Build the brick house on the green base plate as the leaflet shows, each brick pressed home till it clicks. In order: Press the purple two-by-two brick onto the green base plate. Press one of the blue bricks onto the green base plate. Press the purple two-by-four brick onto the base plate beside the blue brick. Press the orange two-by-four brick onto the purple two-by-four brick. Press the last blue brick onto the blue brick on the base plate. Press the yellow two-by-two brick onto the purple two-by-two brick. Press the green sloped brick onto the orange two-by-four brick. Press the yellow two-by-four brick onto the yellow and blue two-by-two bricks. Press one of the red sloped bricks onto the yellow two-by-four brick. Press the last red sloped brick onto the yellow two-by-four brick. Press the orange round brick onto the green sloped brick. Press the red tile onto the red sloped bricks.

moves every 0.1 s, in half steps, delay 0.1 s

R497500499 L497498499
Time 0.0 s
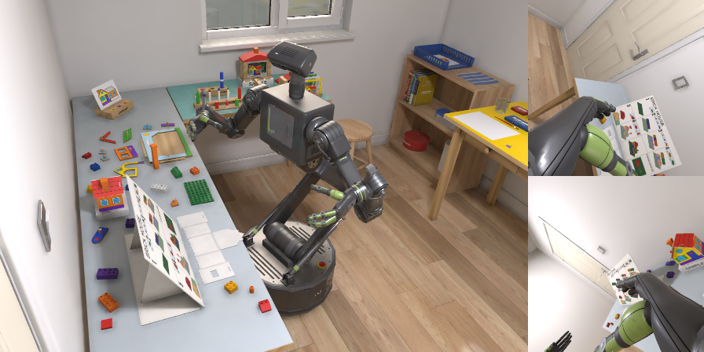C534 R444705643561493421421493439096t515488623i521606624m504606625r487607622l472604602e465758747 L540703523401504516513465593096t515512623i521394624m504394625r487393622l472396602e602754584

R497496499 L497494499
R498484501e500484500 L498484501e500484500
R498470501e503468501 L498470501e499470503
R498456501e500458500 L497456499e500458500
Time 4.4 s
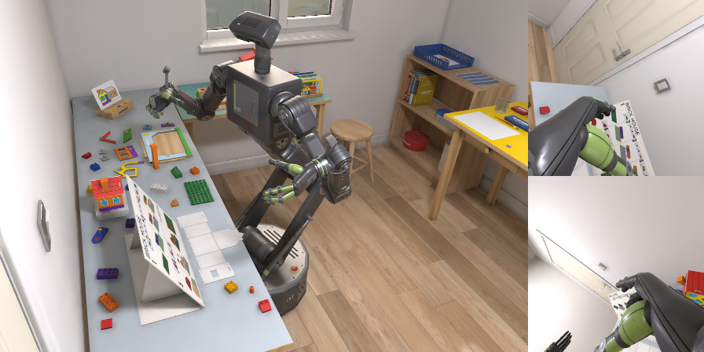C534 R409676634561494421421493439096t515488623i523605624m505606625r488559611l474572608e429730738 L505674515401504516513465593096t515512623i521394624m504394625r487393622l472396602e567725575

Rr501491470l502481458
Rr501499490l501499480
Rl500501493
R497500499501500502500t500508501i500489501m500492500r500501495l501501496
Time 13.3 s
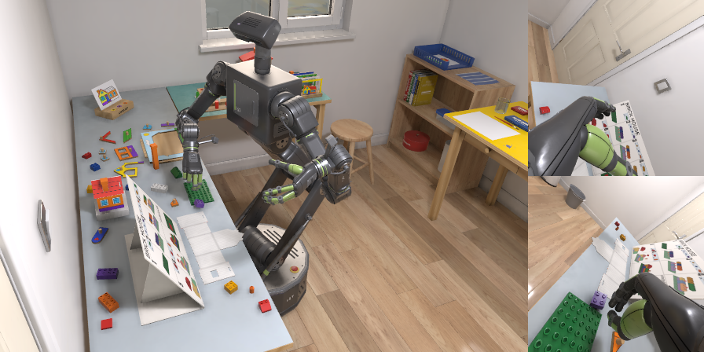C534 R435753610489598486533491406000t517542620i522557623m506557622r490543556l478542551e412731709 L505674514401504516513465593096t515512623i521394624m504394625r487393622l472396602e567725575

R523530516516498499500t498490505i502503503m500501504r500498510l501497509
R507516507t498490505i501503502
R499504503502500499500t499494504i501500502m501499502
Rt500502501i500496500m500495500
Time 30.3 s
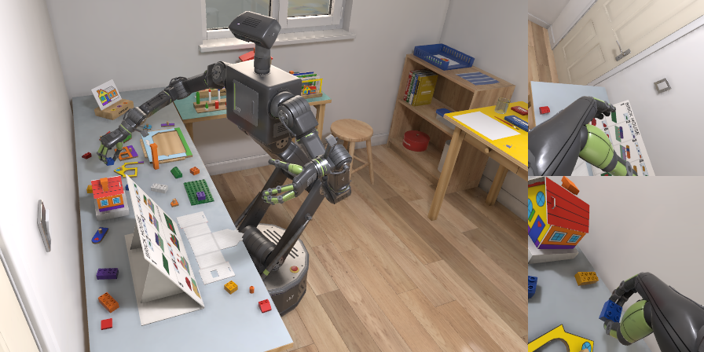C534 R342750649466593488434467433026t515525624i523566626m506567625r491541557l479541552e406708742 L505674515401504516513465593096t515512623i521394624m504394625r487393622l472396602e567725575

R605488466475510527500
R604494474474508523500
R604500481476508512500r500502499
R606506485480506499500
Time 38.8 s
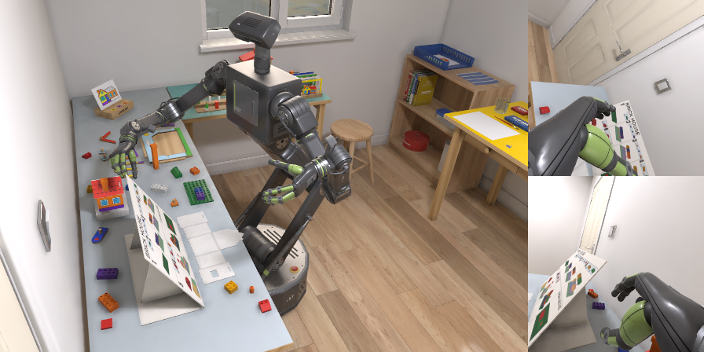C534 R379724586527571435474441424054t515512624i523581625m507581625r490541566l478539559e397717704 L505674514401504516513464593096t515512623i521394624m504394625r487393622l472396602e567725575

hold
R499500503
R498498508500502500500 B500500502
R495498513 B501500505
R494498519500504500500 B501500508
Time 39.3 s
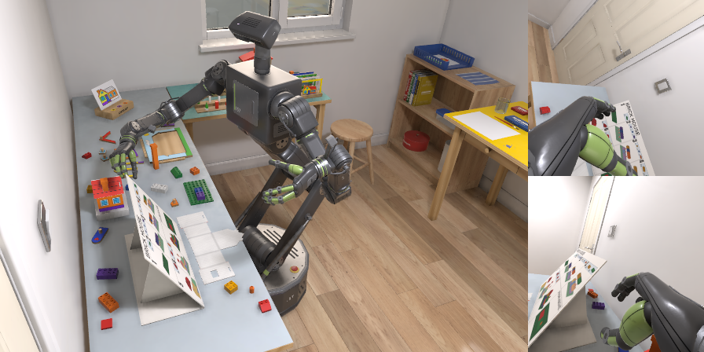C534 R379724586526571435473441424054t515512624i523581625m507581625r490541566l478539559e397717705 L505674514401504515513464593096t515512623i521394624m504394625r487393622l472396602e567725575

R490498521500504500500 B501500511
R489498527500506500500 B502500513
R489498530500506500500 B502500515
R487498534499506498500 B502499517
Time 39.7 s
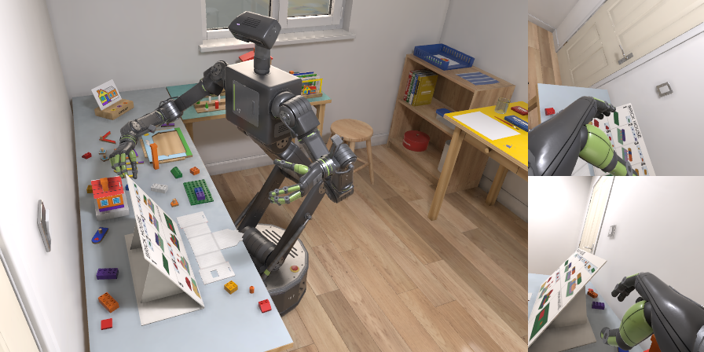C534 R379724586526571435473441424054t515512624i523581625m507581625r490541566l478539559e395716706 L510674514401504512510465593096t515512623i521394624m504394625r487393622l472396602e570725577

R485498537499508498500 B502499519
R485500542500508500500 B503500520
R484498543498508501500 B503500521
R484498543500508500500 B503500522
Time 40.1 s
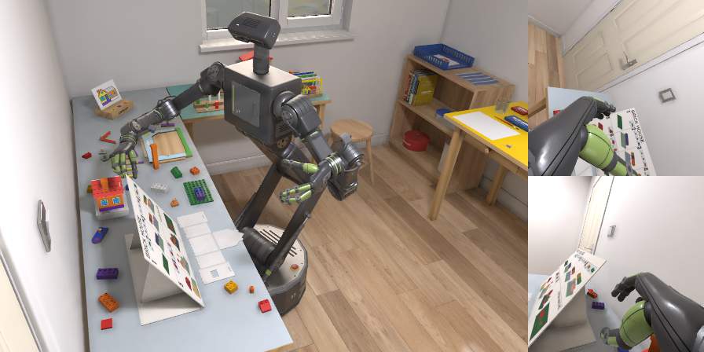C534 R379724586527571435473441424054t515512624i523581625m507581625r490541566l478539559e393715707 L517674515400504506504465593096t515512623i521394624m504394625r487393622l472396602e573725580

R482500544500510500500e499482547 B503500523
R481498547500510500500 B504500524
R483498546500508500500 B503499524
R482498544500508500500 B503499524
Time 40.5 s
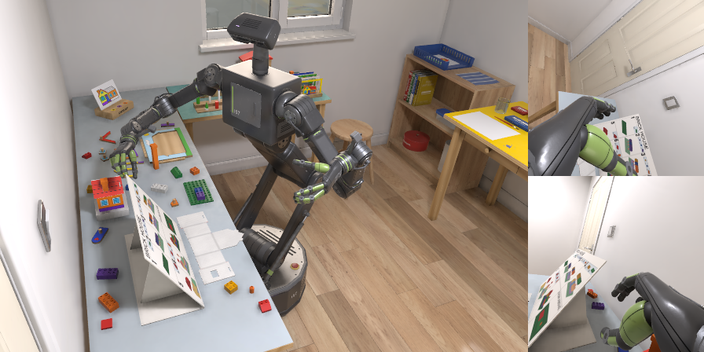C534 R379724586527571435473440424054t515512624i523581625m507581625r490541566l478539559e388711709 L527674515400504498497464593096t515512623i521394624m504394625r487393622l472396602e579725586

R482500544500510500500 B503500523
R482498541500510500500 B503500521
R485498537500508500500 B503500520
R486498536500506500500 B503500519
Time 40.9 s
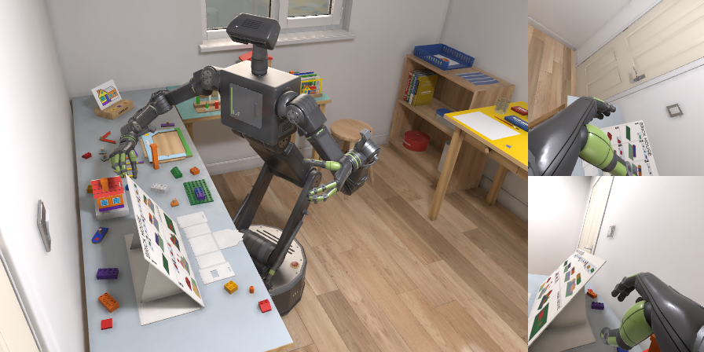C534 R378724586526571434472440425054t515512624i523581625m507581625r490541566l478539559e385708710 L535674516400504492491465593096t515512623i521394624m504394625r487393622l472396602e582725589

R486500532500506500500 B502500518
R488500528500506500500 B502499515
R489498527500506500500 B502499513
R493498522500504500500 B501500511
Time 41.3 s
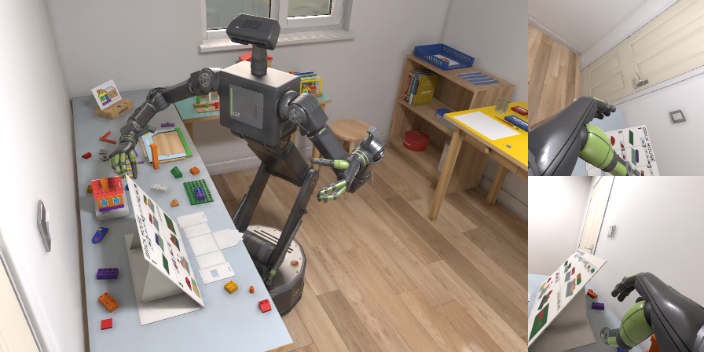C534 R378724586526571435473440424054t515512624i523581625m507581625r490541566l478539559e381704710 L542674518401504487486465593096t515512623i521394624m504394625r487393622l472396602e585725594

R493500515 B501500509
R497500509500502500500 B501500506
R496500505
hold
